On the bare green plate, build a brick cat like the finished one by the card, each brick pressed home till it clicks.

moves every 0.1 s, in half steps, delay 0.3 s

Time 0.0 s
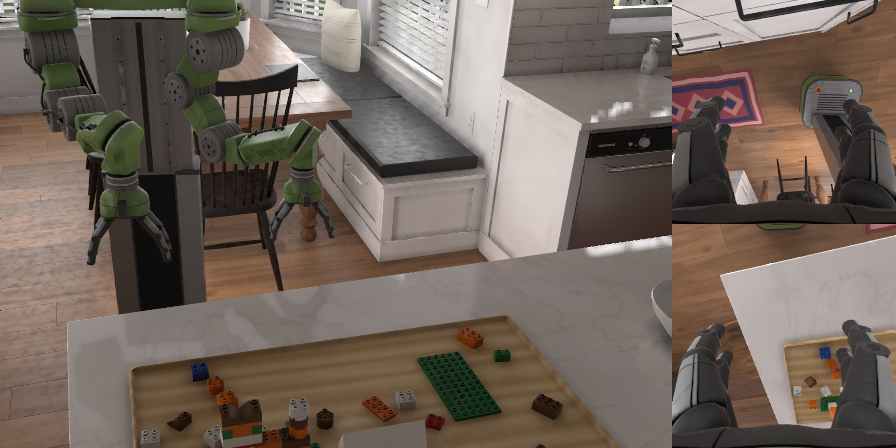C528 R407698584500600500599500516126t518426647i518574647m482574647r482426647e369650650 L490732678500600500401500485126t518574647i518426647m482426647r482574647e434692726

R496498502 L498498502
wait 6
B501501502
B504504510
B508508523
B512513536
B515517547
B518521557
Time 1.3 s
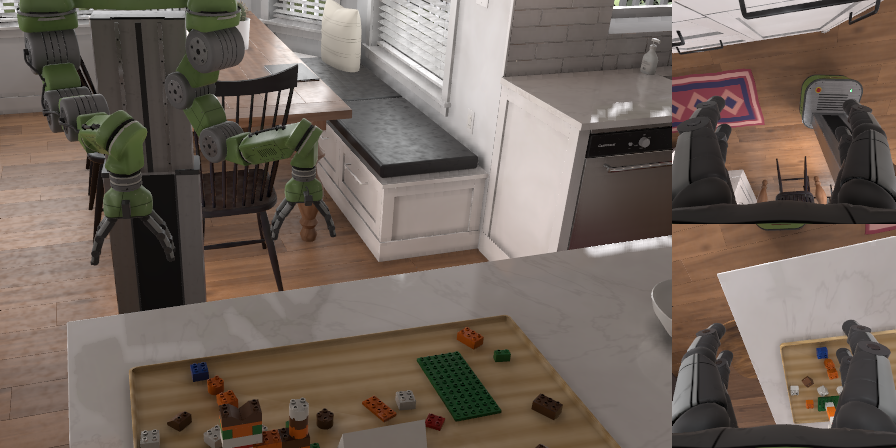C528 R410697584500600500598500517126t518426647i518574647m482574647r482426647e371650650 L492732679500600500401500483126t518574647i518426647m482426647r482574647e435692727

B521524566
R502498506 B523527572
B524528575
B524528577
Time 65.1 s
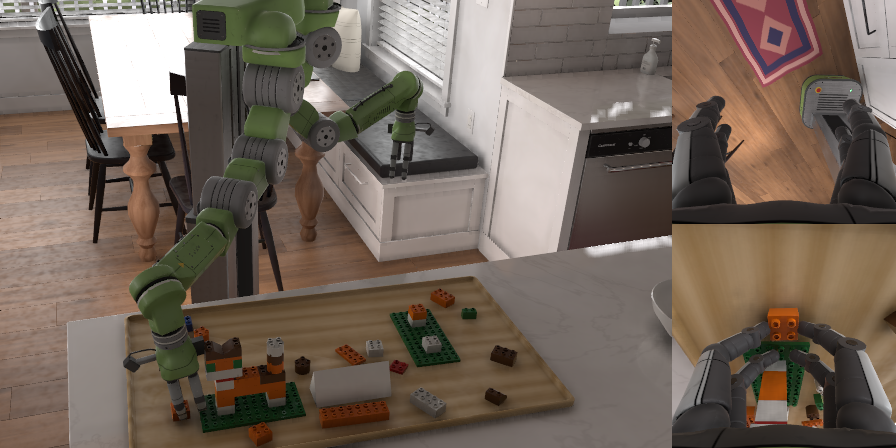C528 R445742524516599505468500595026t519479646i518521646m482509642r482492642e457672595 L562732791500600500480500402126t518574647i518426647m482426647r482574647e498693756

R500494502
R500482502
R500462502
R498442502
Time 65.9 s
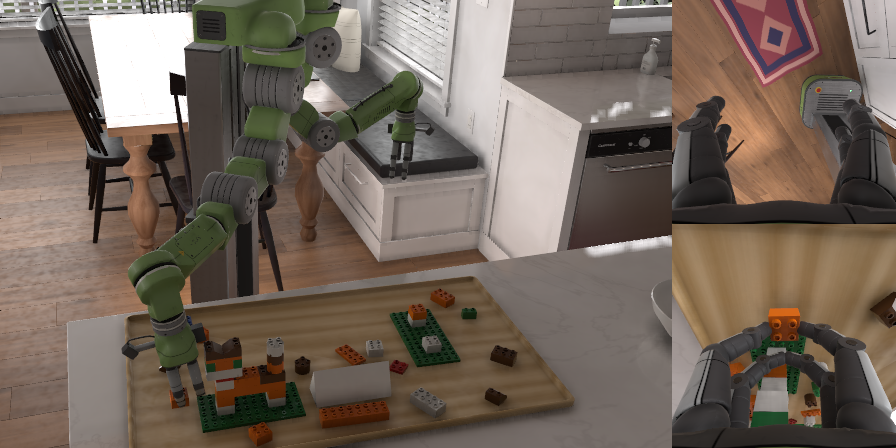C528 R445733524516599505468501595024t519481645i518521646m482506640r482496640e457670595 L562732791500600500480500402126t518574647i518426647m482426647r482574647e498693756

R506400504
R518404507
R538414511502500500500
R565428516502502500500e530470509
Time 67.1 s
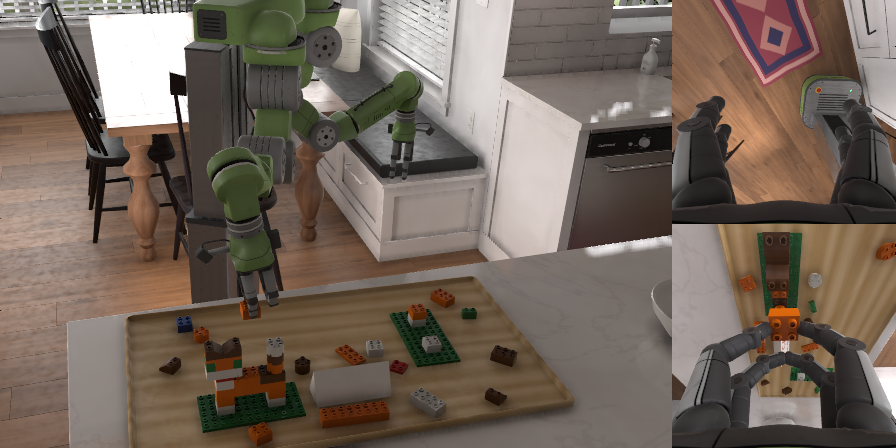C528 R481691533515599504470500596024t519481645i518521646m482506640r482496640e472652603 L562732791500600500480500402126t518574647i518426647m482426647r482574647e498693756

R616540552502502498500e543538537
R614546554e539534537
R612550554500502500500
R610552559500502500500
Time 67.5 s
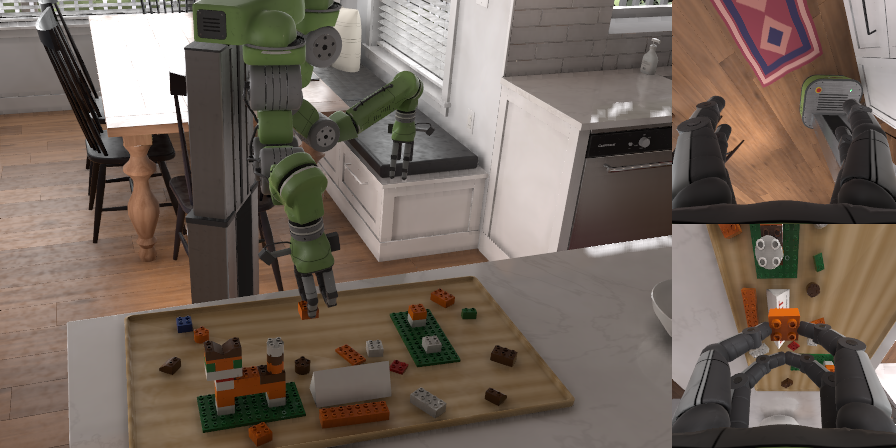C528 R507698543515599504472501596024t519481645i518521646m482506640r482496640e482661611 L562732791500600500480500402126t518574647i518426647m482426647r482574647e498693756

R608554561500504498500e533540533
R606554563
R606554567
R602554567500502498500
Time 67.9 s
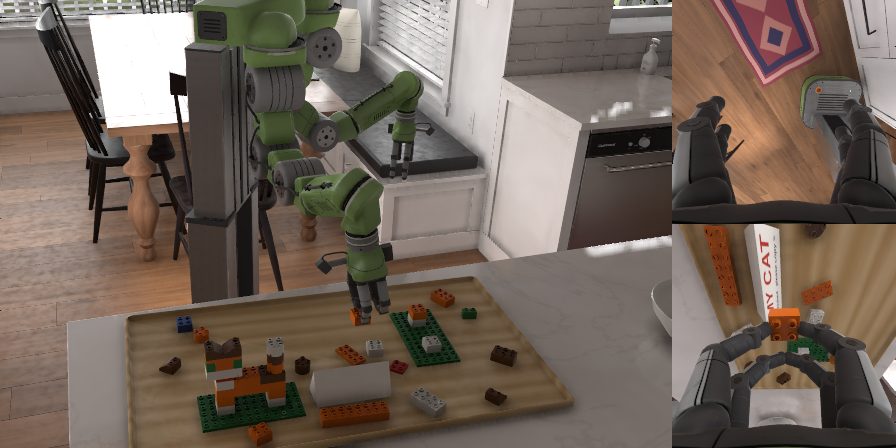C528 R531709555515599504473500596024t519481645i518521646m482506640r482496640e491670618 L562732791500600500480500402126t518574647i518426647m482426647r482574647e498693756

R598552567
R586548559500502498500
R566542548
R543536533500502498500
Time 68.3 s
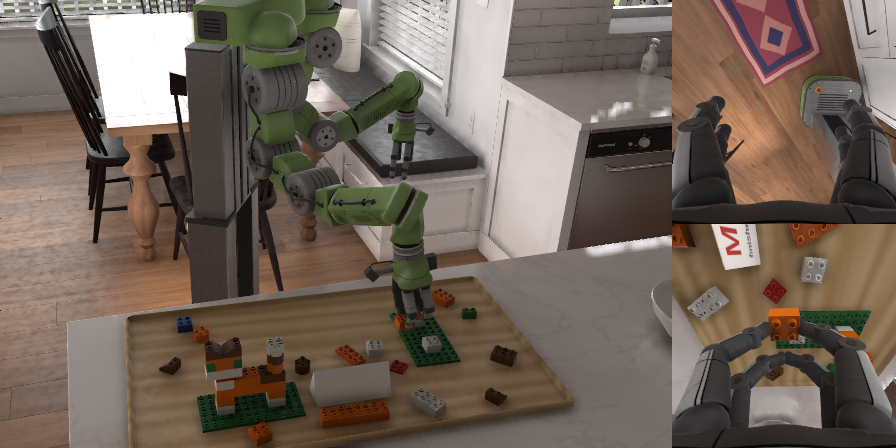C528 R554721569515599504475500597024t519481645i518521646m482506640r482496640e498679625 L562732791500600500480500402126t518574647i518426647m482426647r482574647e498693756

R523530517
R508520508
R500510504
R498504500
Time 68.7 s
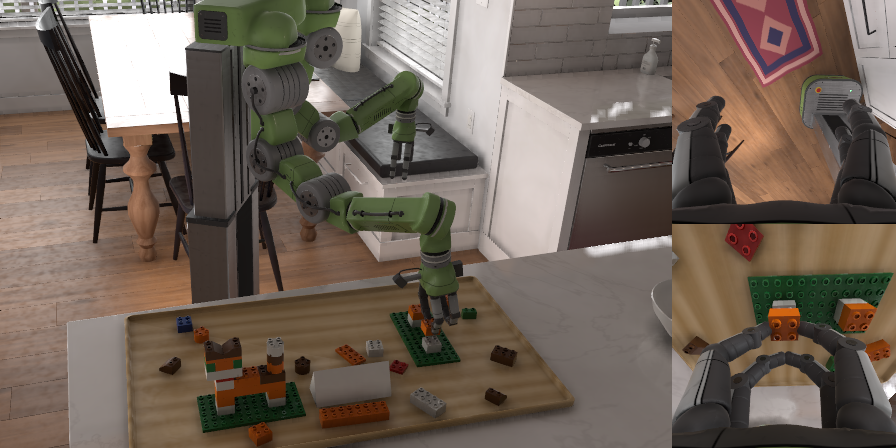C528 R567730578515599503476500597024t519481645i518521646m482506640r482496640e503684628 L563732791500600500480500402126t518574647i518426647m482426647r482574647e498693756

hold
hold
hold
Rt499534482i501452468r500530479
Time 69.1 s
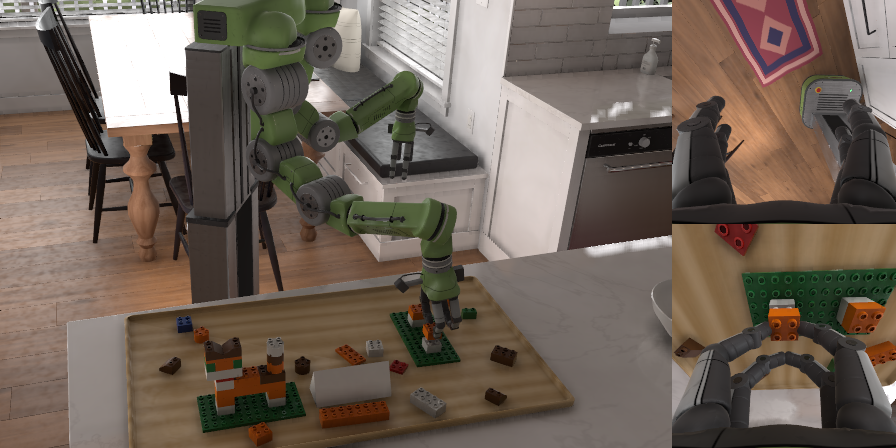C528 R568733578516599503476500597024t519481645i518521646m482506640r482496640e504686629 L562732791500600500480500402126t518574647i518426647m482426647r482574647e498693756

hold
R496498500
hold
hold
hold
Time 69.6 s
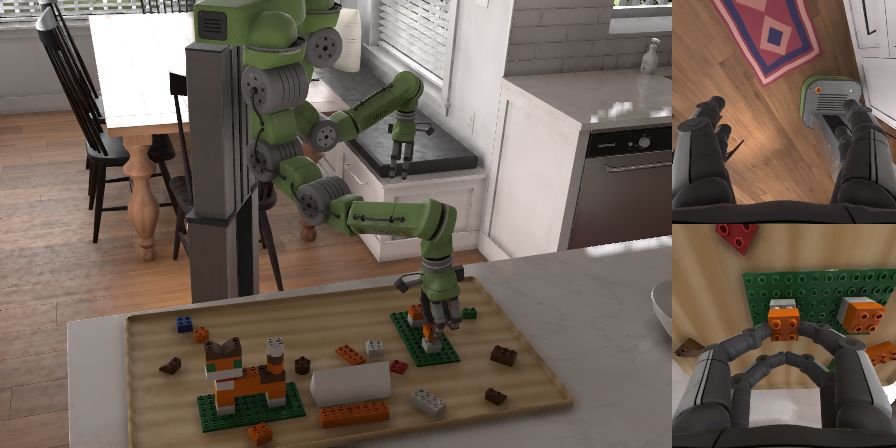C528 R568733578516599503476500597024t518481645i518521646m482506641r482496640e504686629 L562732791500600500480500402126t518574647i518426647m482426647r482574647e498693756

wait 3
R500506500502502502500
R500512498502504504500
R500512498
R500510500
R498512502
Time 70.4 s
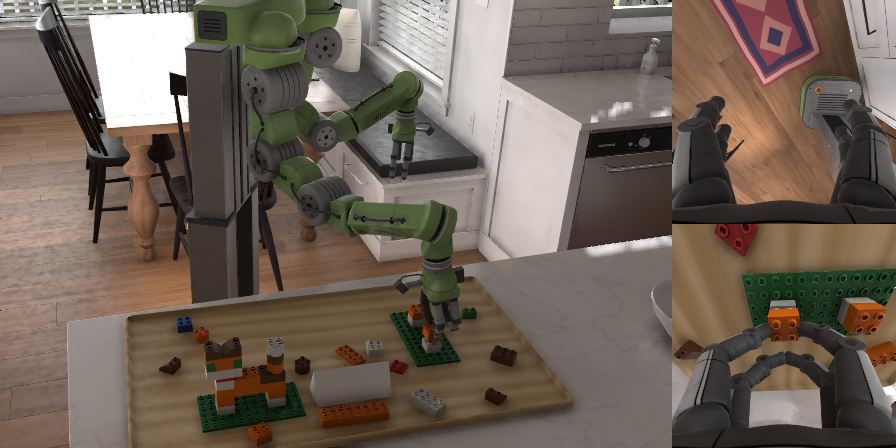C528 R568734578515599504477499597024t518481645i518521646m482506641r482496640e504686629 L562732791500600500480500402126t518574647i518426647m482426647r482574647e498693756

R498518502
R498524502
R498526502
R498512502
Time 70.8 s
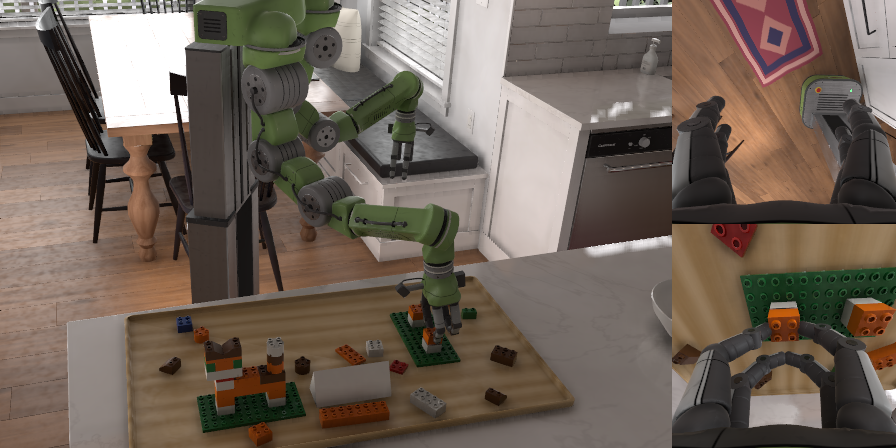C528 R568735578514599504478499598024t518481645i518521646m482506641r482496640e504686628 L562732791500600500480500402126t518574647i518426647m482426647r482574647e498693756

R498504502t501534481i500452469m500469478
R498502502
hold
hold
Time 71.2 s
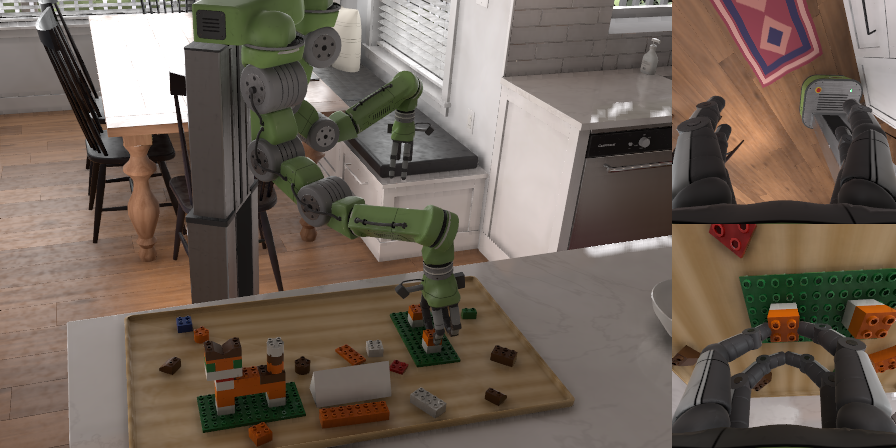C528 R568736578514599503478500598024t518481645i518521645m482506641r482496640e505687628 L562732791500600500480500402126t518574647i518426647m482426647r482574647e498693756

hold
R498500500t500519493i500473489m500483491r500516491
R498498500t500501500i500499500m500499500r500501500
Rt500499500i500501500m500501500r500499500
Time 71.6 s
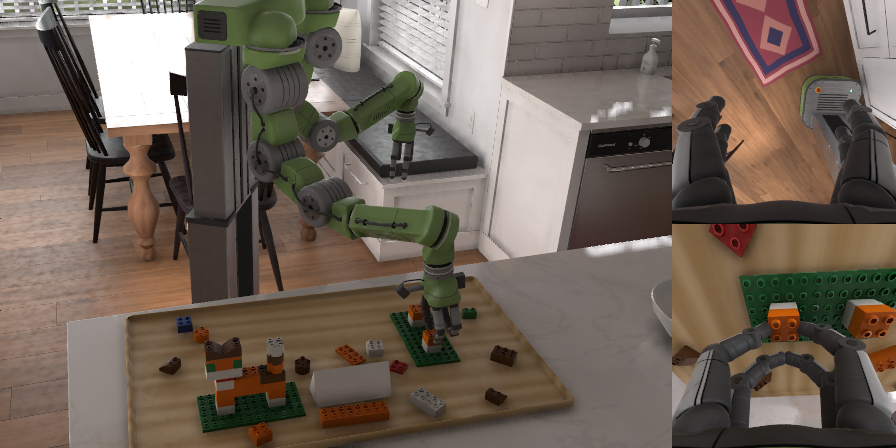C528 R568736578514599504478499598024t519481645i518521645m482506641r482496640e504687628 L562732791500600500480500402126t518574647i518426647m482426647r482574647e498693756

R498498502t500499500i500501500r500499500
R498496502t500498499i500500499m500501499r500499499
R498494502t500498500i500501500m500502500r500498500
R498482500t500491500i500508500m500515503r500484503
R498470498t500487501i500513500m500522504r500476505
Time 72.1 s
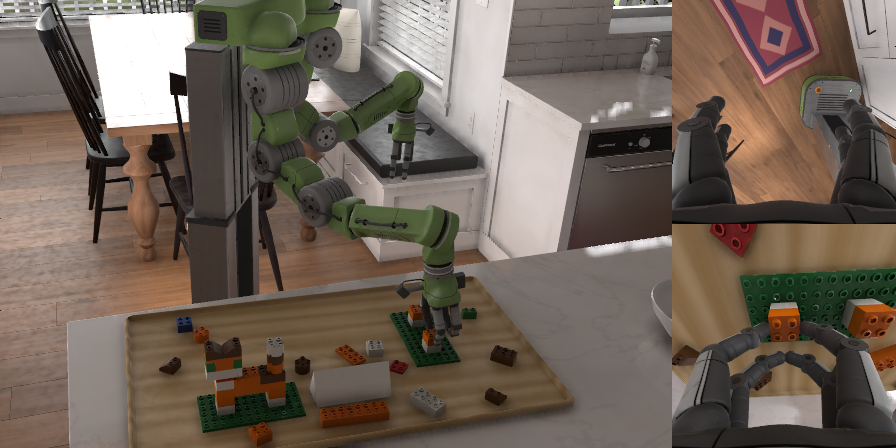C528 R568736578514599504478499598029t518478646i518524646m482508642r482494641e504687628 L562732791500600500480500402126t518574647i518426647m482426647r482574647e498693756

R494464494t500489501i500510500m500521504r500477504
R486462486t500496500i500505500m500514502r500485502
R471462469500500502500m500507501r500492501
R456464447500500504500m500504501
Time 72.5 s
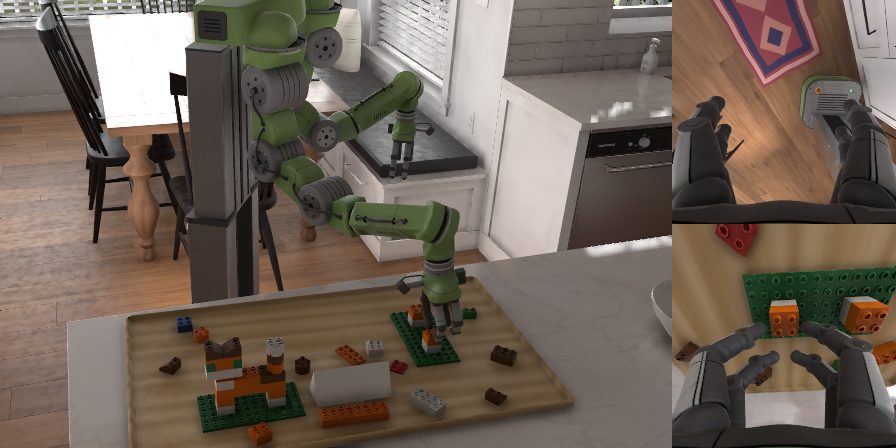C528 R568733578514599504478499598044t518470646i518530646m482519644r482482644e505685628 L562732791500600500480500402126t518574647i518426647m482426647r482574647e498693756

R440468428498500506500t500500501
R427472414498500506500
R421478406498502508500
R419484403498502508500
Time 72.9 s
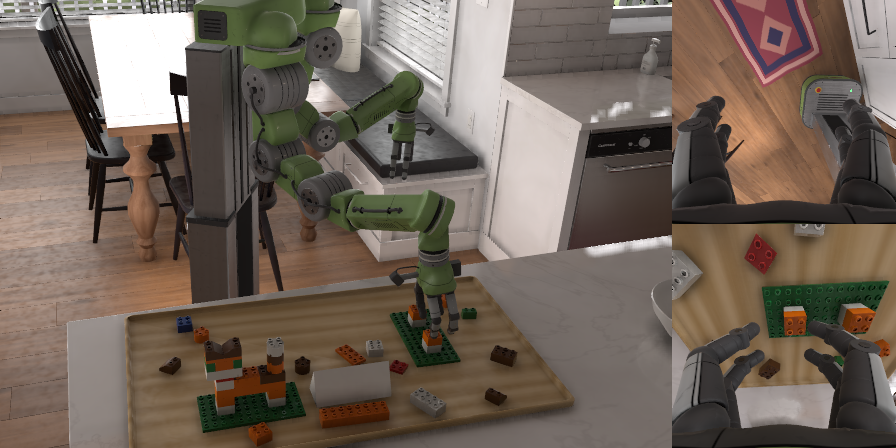C528 R562725571513599504478499598053t518466646i518535646m482533646r482467646e504681624 L562732791500600500480500402126t518574647i518426647m482426647r482574647e498693756

R421490402496500508500
R419498403496500508500
R421510406496502508500
R425522410496502506500
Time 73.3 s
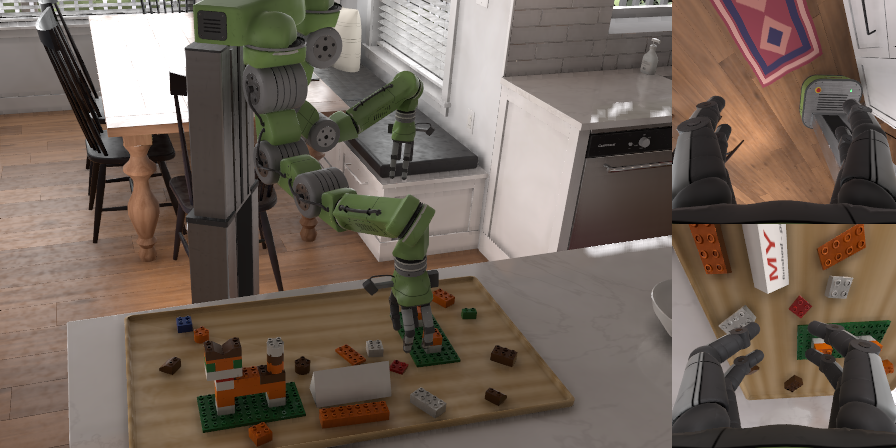C528 R546720551508600503479498598053t518466647i518535646m482534647r482466646e502674613 L562732791500600500480500402126t518574647i518426647m482426647r482574647e498693756

R436538424496500504500
R448550440496500504500
R467556461
R481550481496500502500
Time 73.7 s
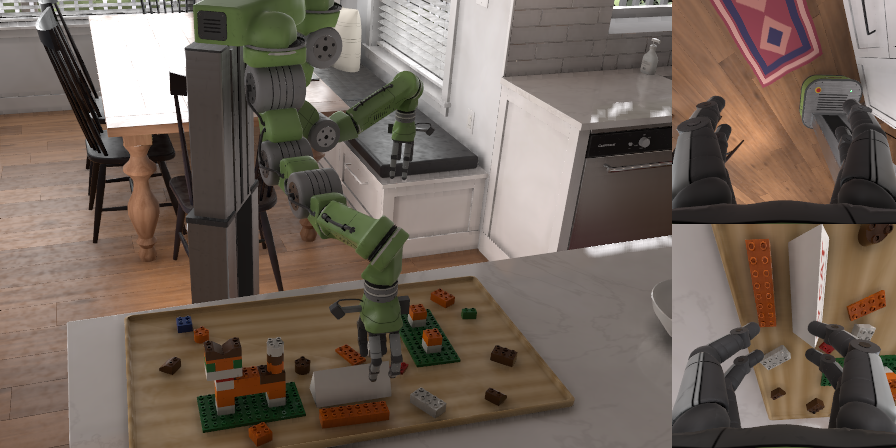C528 R530723530503600502480498598053t518466647i518535646m482534647r482466646e498669600 L562732791500600500480500402126t518574647i518426647m482426647r482574647e498693756

R494534494
R500514500
hold
R498500504
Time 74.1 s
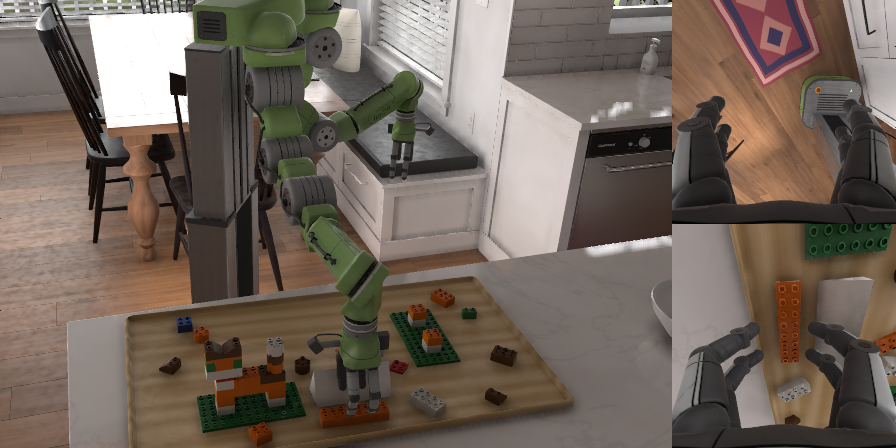C528 R521734521500600502479498598053t518466647i518535646m482534647r482466646e496669593 L562732791500600500480500402126t518574647i518426647m482426647r482574647e498693756

hold
hold
R498500508t500504500i500498501m500497500r500502501
R498504514t500506500i500496501m500495500r500505501
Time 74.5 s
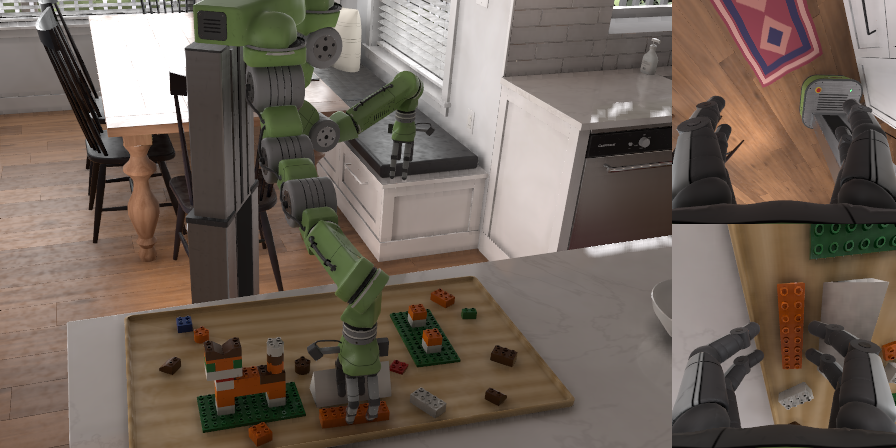C528 R522736520500600501479499598053t518466647i518535646m482534647r482466646e496670593 L562732791500600500480500402126t518574647i518426647m482426647r482574647e498693756

R498506512498498500500i500495500m500495500r500505500
R498508510i500495500m500496500r500505500
R498516510t500507498i500490498m500491498r500510498
R498524508t500501500i500498500m500498500r500501500
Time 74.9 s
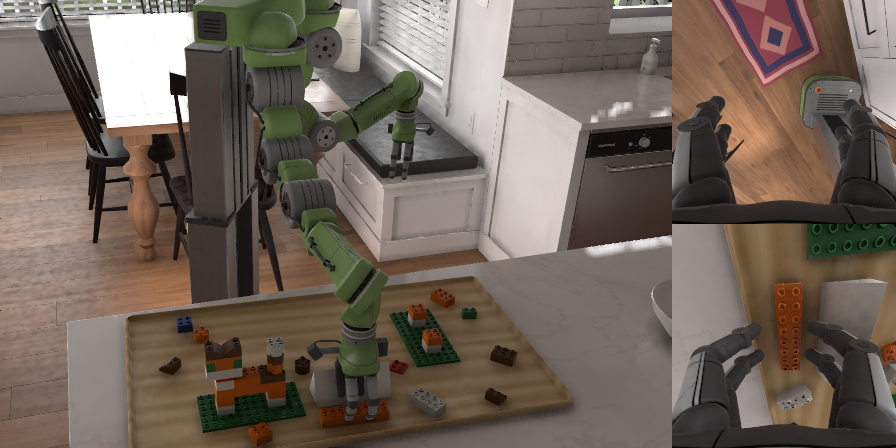C528 R521737521500600500479500598049t518469647i518533647m482532647r482468647e496671594 L562732791500600500480500402126t518574647i518426647m482426647r482574647e498693756

R498522506r500499500
R498514504i500502501
R500508502t500499500
R498506502
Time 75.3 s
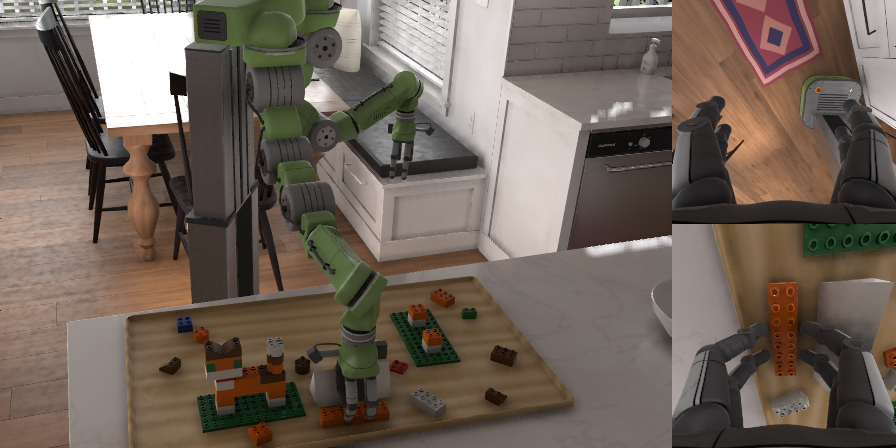C528 R521741523500600500479500598035t518475646i518525646m482525646r482476646e496674596 L562732791500600500480500402126t518574647i518426647m482426647r482574647e498693756

hold
hold
hold
hold
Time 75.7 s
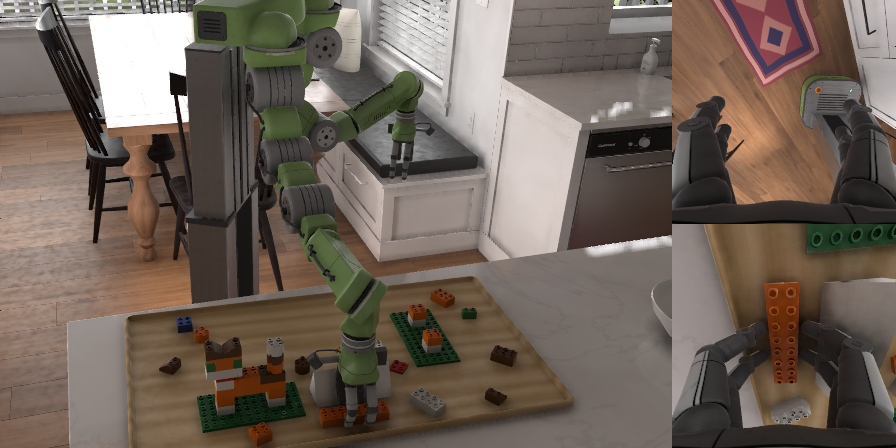C528 R521743523500600500479500598039t518473647i518528647m482527647r482472647e496675596 L562732791500600500480500402126t518574647i518426647m482426647r482574647e498693756

Rt500503500i500497500m500497500r500503500
Rt500509500i500491500m500491500r500508500
Rt500512500i500487500m500488500r500512500
Rt500504499i500494499m500494499r500506499
Rt500516493i500476490m500476490r500523491
Rt500529484i500459475m500459476r500540477
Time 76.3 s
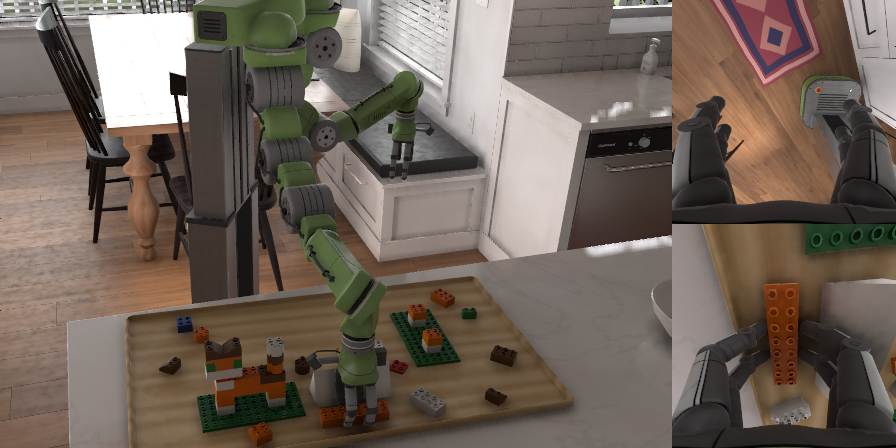C528 R521744523500600500479500598033t518476647i518525647m482525647r482475647e496675596 L562732791500600500480500402126t518574647i518426647m482426647r482574647e498693756

Rt500535480i500453468m500453468r500547469
R500496502m500454469
R500490502i500454470
R498472502m500454470r500545471
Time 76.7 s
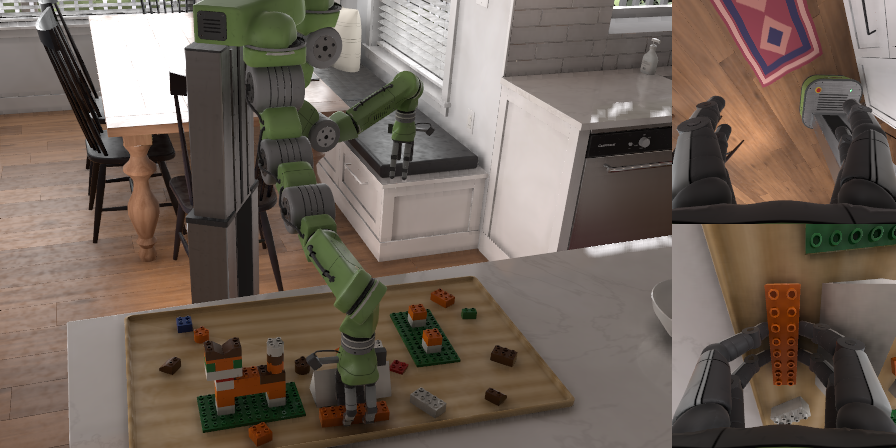C528 R521744523500600500479500598025t519480646i518520646m482520646r482479646e496675596 L562732791500600500480500402126t518574647i518426647m482426647r482574647e498693756

R498454504500498500500
R502440510500494500500
R509434520500490500500
R519432535500478500500
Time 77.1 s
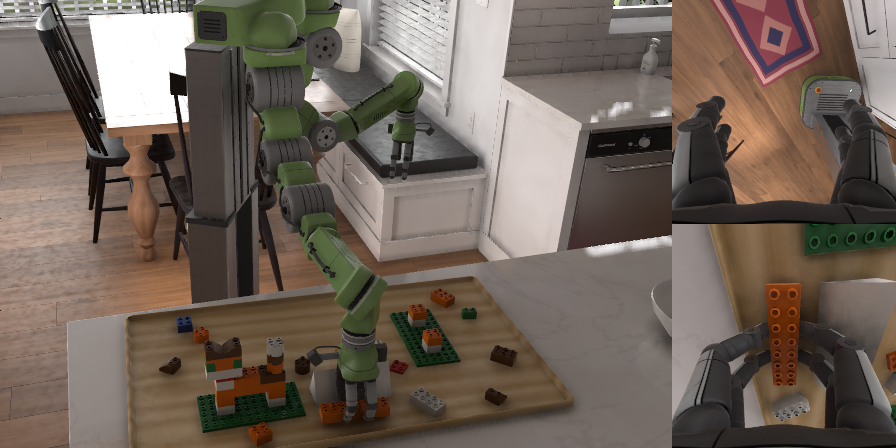C528 R521740523500600500478500598025t519480646i518520646m482520646r482480646e496675596 L562732791500600500480500402126t518574647i518426647m482426647r482574647e498693756

R530438553502464500500
R542450575502450502500
R551468590500440502500
R555486598500434500500
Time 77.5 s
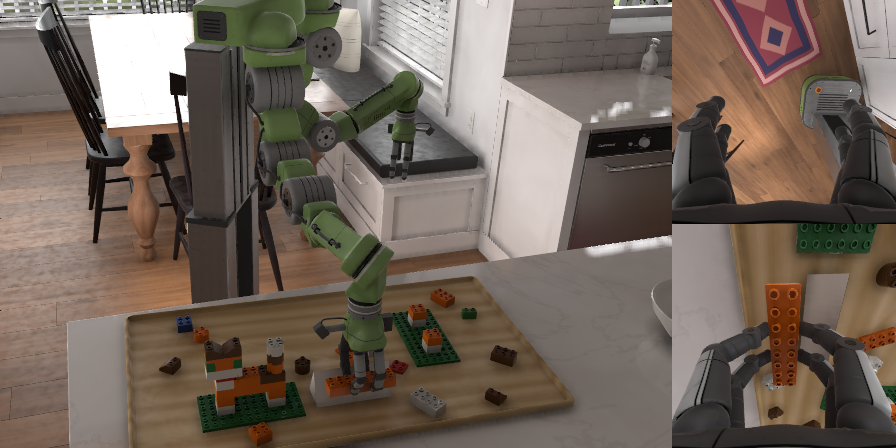C528 R524727528501600499466501594024t519480646i518520646m482520646r482480646e496672599 L562732791500600500480500402126t518574647i518426647m482426647r482574647e498693756

R557500600502430500500e508504566
R557506602502430502500
R557508600502430500500
R557510600502432500500
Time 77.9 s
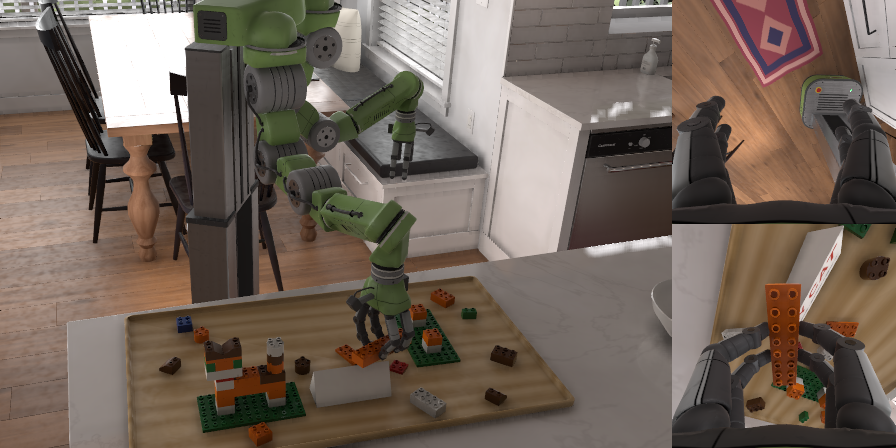C528 R536721547500600499429501571024t519480646i518520646m482520646r482480646e498672612 L562732791500600500480500402126t518574647i518426647m482426647r482574647e498693756

R559512598502432500500
R557514596502434500500
R551514590502438500500
R540516575502450500500
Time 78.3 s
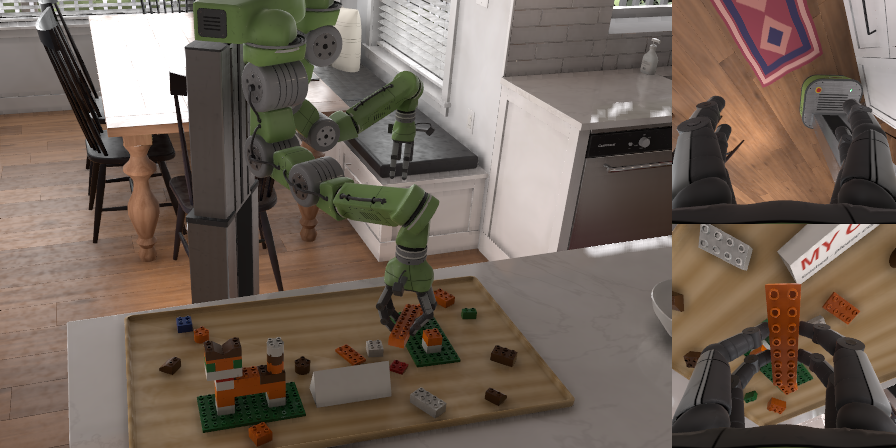C528 R548723568500600499404500527024t519480646i518520646m482520646r482480646e500673626 L562732791500600500480500402126t518574647i518426647m482426647r482574647e498693756

R530518555502462500500
R519516531500476500500
R509512516500488498500
R502508506
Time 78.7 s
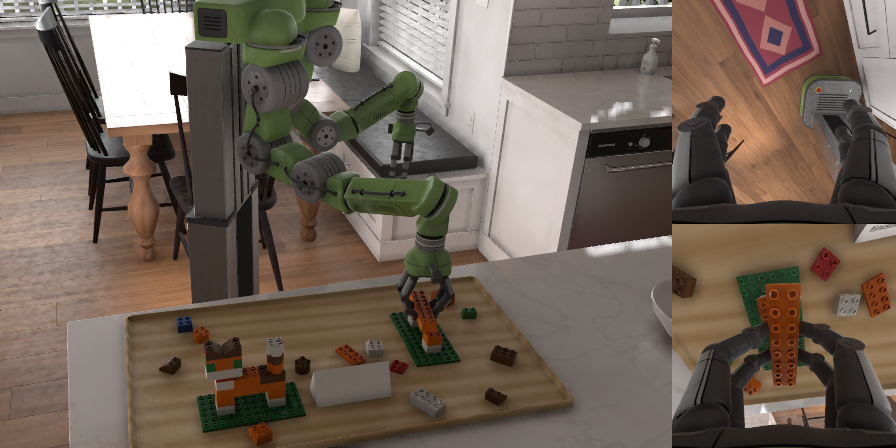C528 R559726585500600500401500485024t519480646i518520646m482520646r482480646e501675635 L562732791500600500480500402126t518574647i518426647m482426647r482574647e498693756

R498506502
hold
hold
hold
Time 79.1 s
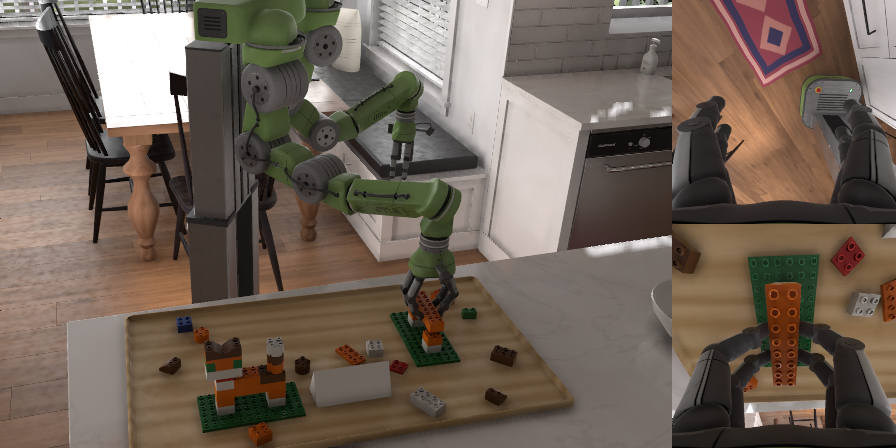C528 R561729589500600499403500477024t519480646i518520646m482520646r482480646e501676637 L562732791500600500480500402126t518574647i518426647m482426647r482574647e498693756

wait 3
R496506500500498500500
R494514500
R496514502500498500500
R498510502
R498516502
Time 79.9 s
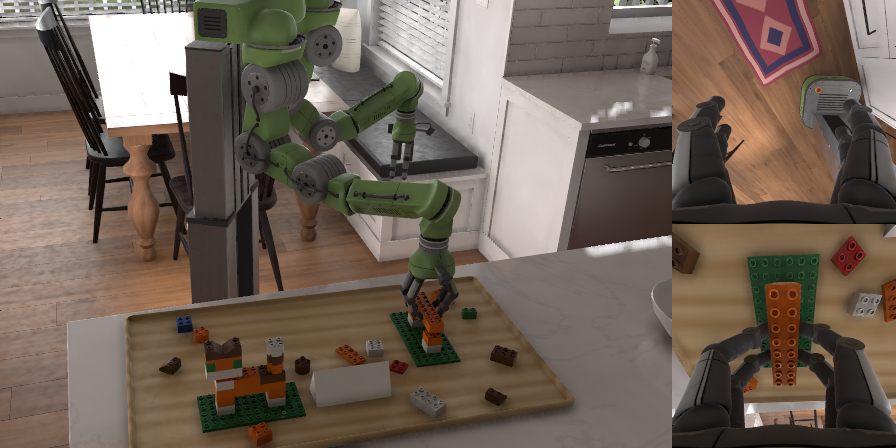C528 R561730589500600500403500476024t519480646i518520646m482520646r482480646e501677637 L562732791500600500480500402126t518574647i518426647m482426647r482574647e498693756

R498528500
R498538500
R498546500
R498536500
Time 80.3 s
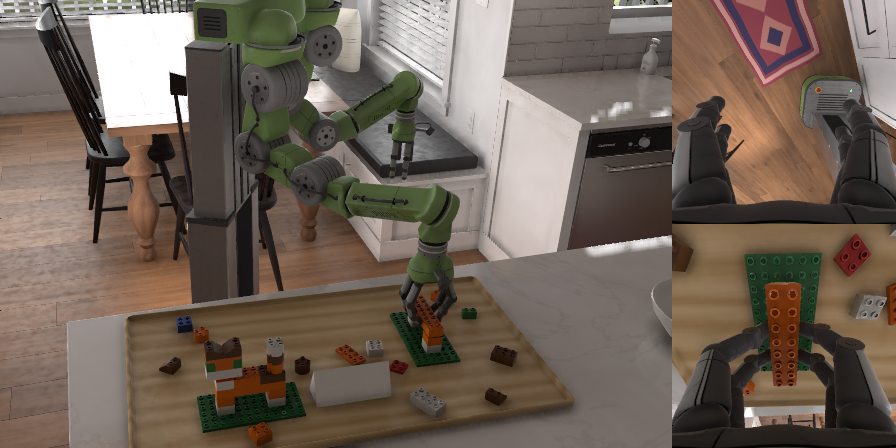C528 R560732589501600499403500476024t519480646i518521646m482520646r482480645e500678637 L562732791500600500480500402126t518574647i518426647m482426647r482574647e498693756

R496526500
R498518500
R498510500
hold
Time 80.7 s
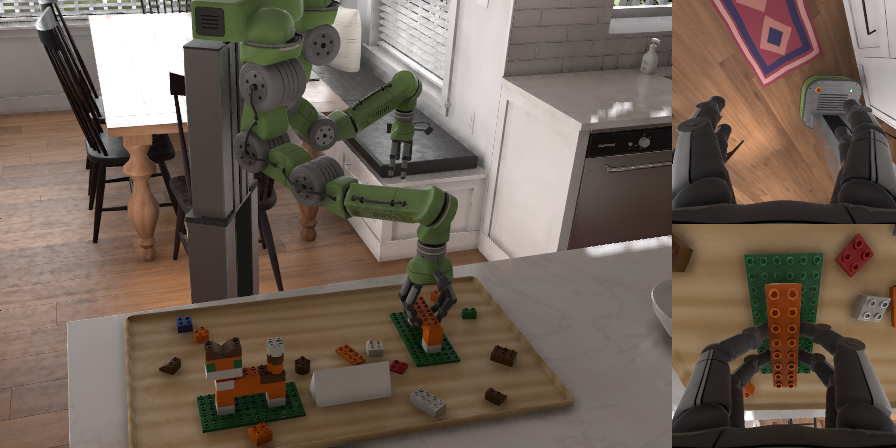C528 R560733589501600498403501476024t519481645i518521646m482520645r482480645e501679636 L562732792500600500480500402126t518574647i518426647m482426647r482574647e498693756

R496510500
hold
hold
R498504500t500518493i500473489m500474489r500525489
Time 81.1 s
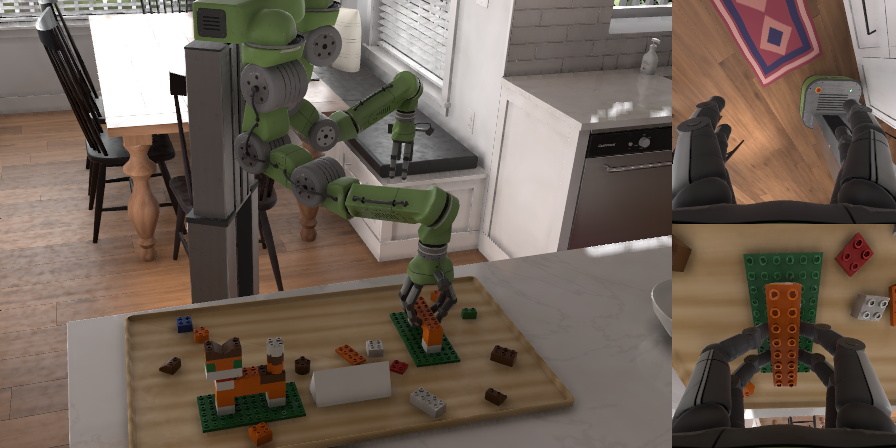C528 R560733589500600499403500476024t519480645i518521646m482520645r482480645e500679637 L562732791500600500480500402126t518574647i518426647m482426647r482574647e498693756

R498500500t500499500i500499500m500499500r500501500
R498498502i500501500m500501500r500499500
R498498502t500499500i500501500m500501500r500499500
R498498500t500499500i500501500m500501500r500499500
R498492500t500498500i500501500m500501500r500499500
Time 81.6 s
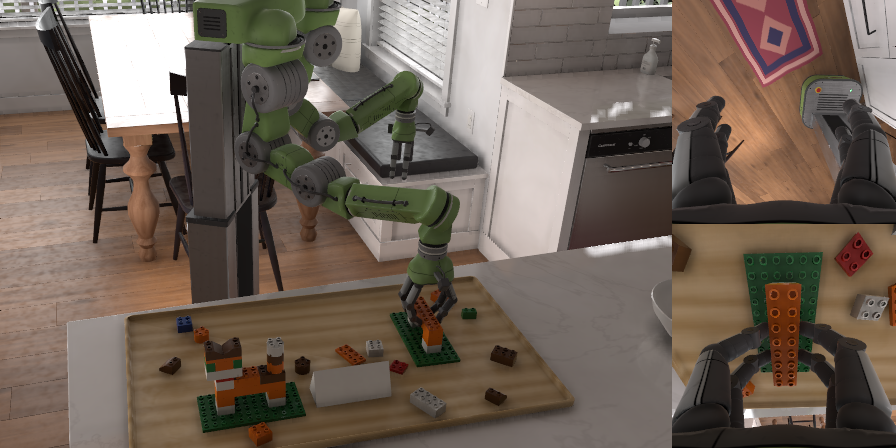C528 R560733589500600500403500476028t519479646i518522646m482522646r482479646e500678637 L562732791500600500480500402126t518574647i518426647m482426647r482574647e498693756

R498478502t500490500i500509500m500509500r500491500
R498462502t500488500i500511500m500511500r500488500
R500458508500496500500t500491501i500509500r500490501
R503458518502494500500
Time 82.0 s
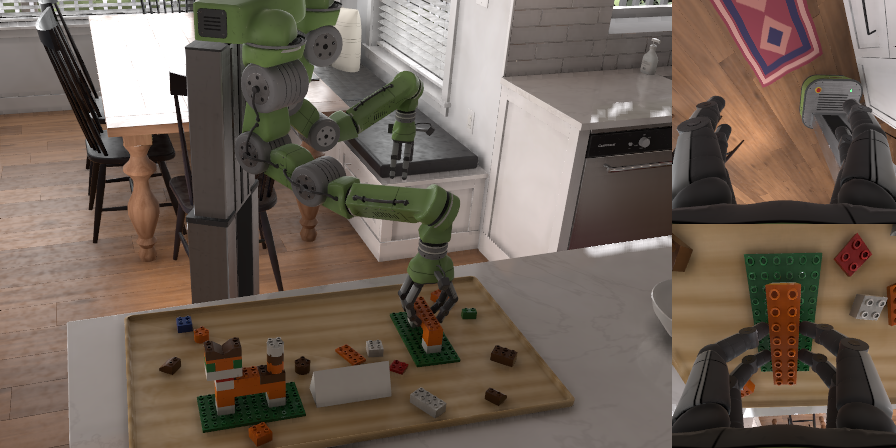C528 R560732589500600500403500476032t519476646i518524646m482524646r482477646e500678637 L562732791500600500480500402126t518574647i518426647m482426647r482574647e498693756

R509464538502486500500e504496510
R516470558500480500500e503502520
R523482579500472502500m500500501e501508528
R527496595500466502500
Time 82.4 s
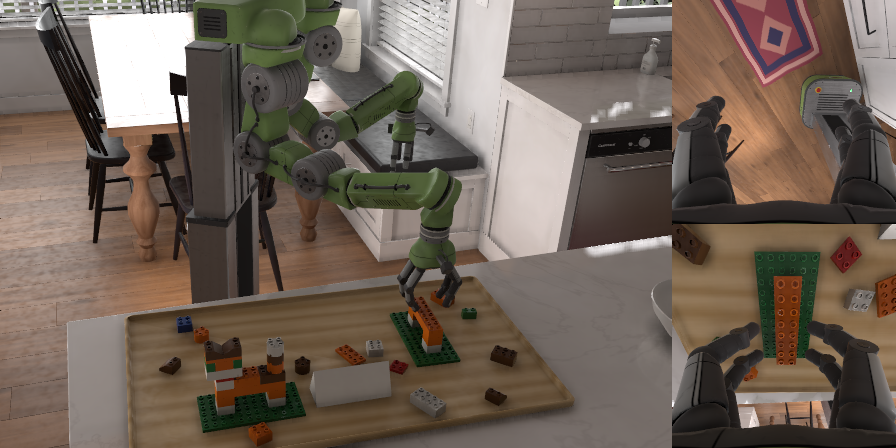C528 R561723591501600500404501472052t519466647i518534646m482534646r482466647e500674637 L562732791500600500480500402126t518574647i518426647m482426647r482574647e498693756

R527514603502462500500
R527526599502464500500
R523542585502468500500
R518550567502474500500
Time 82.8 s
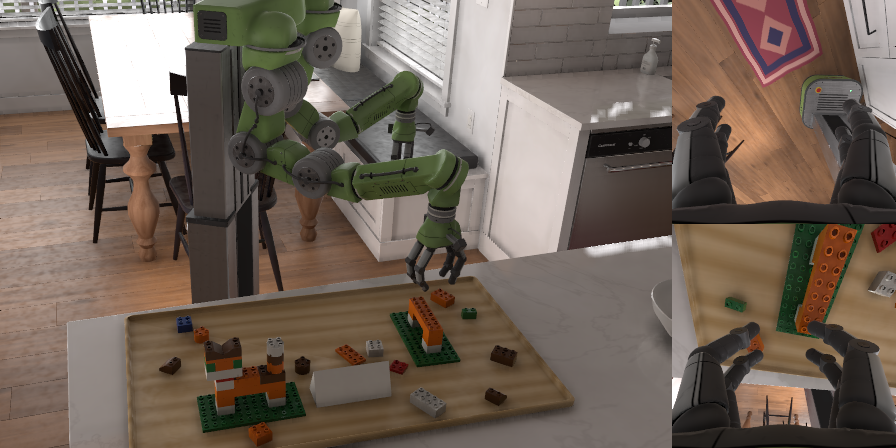C528 R567721609500600500412500452053t519466647i518534646m482535647r482466647e500676643 L562732791500600500480500402126t518574647i518426647m482426647r482574647e498693756

R511552544502484500500
R505546524500492498500
R500530510
R498514504
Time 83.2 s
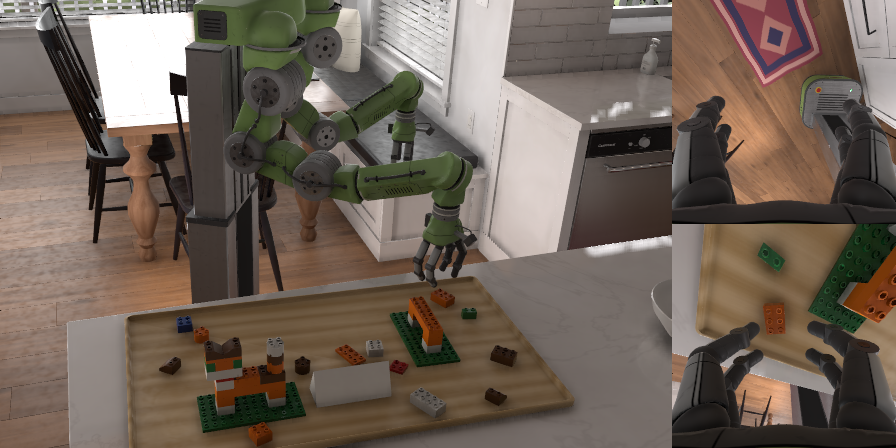C528 R571730626499600500425499434053t519466647i518534646m482534647r482466647e500680649 L562732791500600500480500402126t518574647i518426647m482426647r482574647e498693756

hold
hold
hold
R500496498
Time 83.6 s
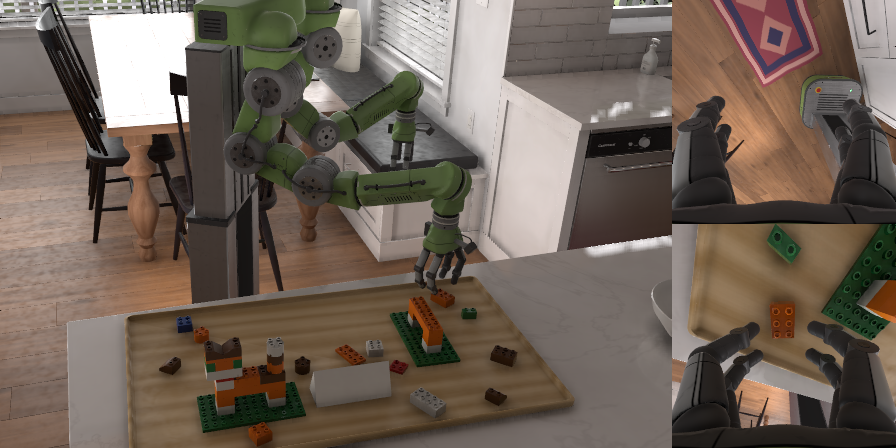C528 R572736628500600500427500432053t519466647i518534646m482534647r482466647e499684650 L562732791500600500480500402126t518574647i518426647m482426647r482574647e498693756

R502494496
R508494492
R512498488500502500500
R510500490
R506500494
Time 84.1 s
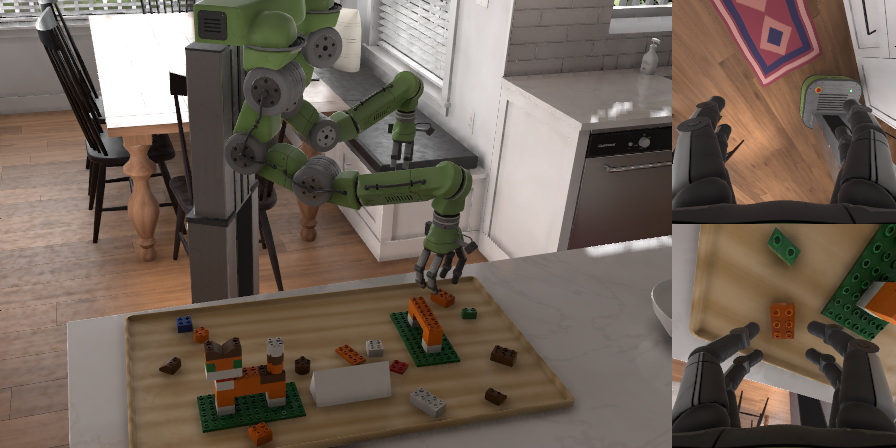C528 R573735628500600500427500432053t519466647i518534646m482534647r482466647e499684650 L562732791500600500480500402126t518574647i518426647m482426647r482574647e498693756

R502502496
R500504498
hold
hold
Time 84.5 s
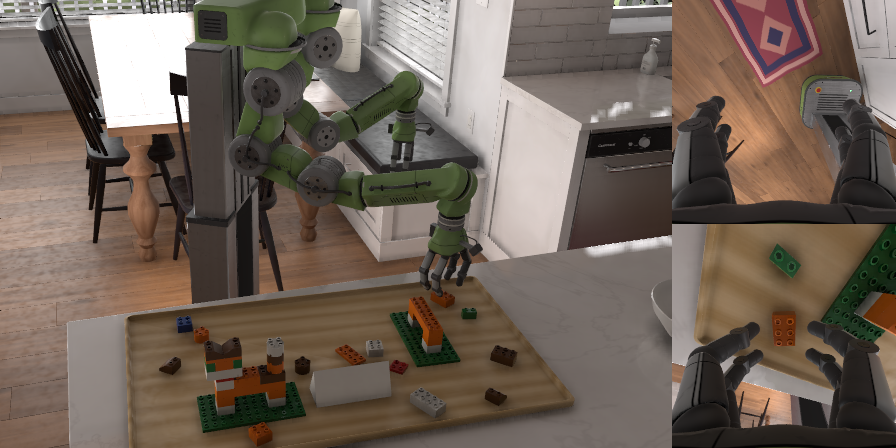C528 R575735626500600500426500433053t519466647i518534646m482534647r482466647e502683649 L563732791500600500480500402126t518574647i518426647m482426647r482574647e498693756

hold
R498516500t500506500i500495500m500494500r500506500
R498532500t500511500i500489500m500488500r500511500
R498536500t500512500i500488500m500487500r500512500
R498528500t500513500i500488500m500487500r500512500
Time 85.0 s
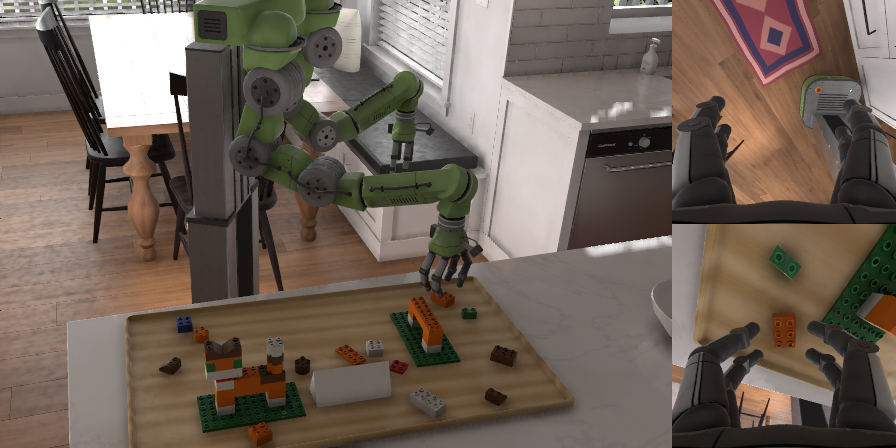C528 R575736626500600500426500433053t519466647i518534646m482534647r482466647e502684649 L562732791500600500480500402126t518574647i518426647m482426647r482574647e498693756

R498518500t500505500i500492500m500496500r500508500
Rt500510496i500486495m500485494r500515495
Rt500523489i500467484m500466483r500532484
Rt500534480i500453469m500452468r500546469
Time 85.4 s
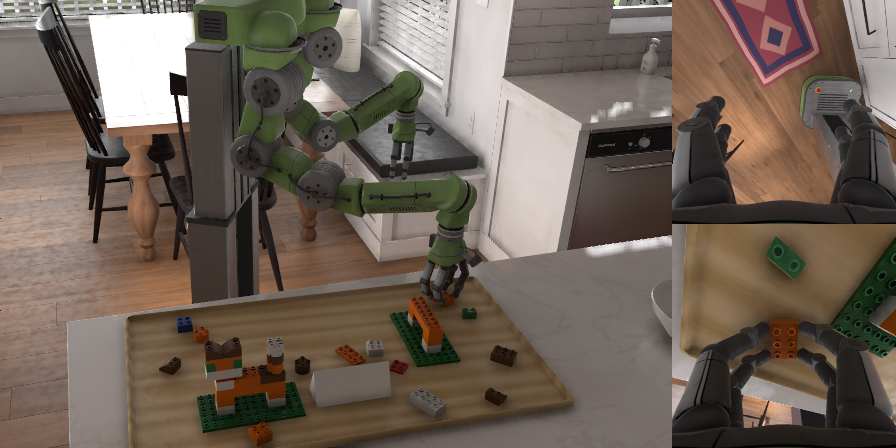C528 R575743626499600500426500433029t519478647i518523647m482522647r482477647e502686649 L562732791500600500480500402126t518574647i518426647m482426647r482574647e498693756

Rt500534480r500546469
Rt500533481i500454470r500545470
Rr500545471
hold
